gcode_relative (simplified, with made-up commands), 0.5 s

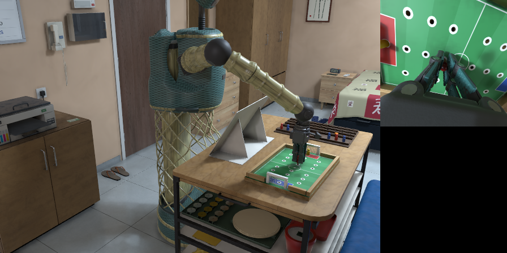R 724 -456 52, 0 0 -100, -25 -97 0, 11. Base. Camera 827 -1996 749, -37 86 -34, 92 39 -1

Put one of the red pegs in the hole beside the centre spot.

G91 G1 X-0.4 Y0.5 Z-10.7 A0.0 B0.0 C0.0 S0.0
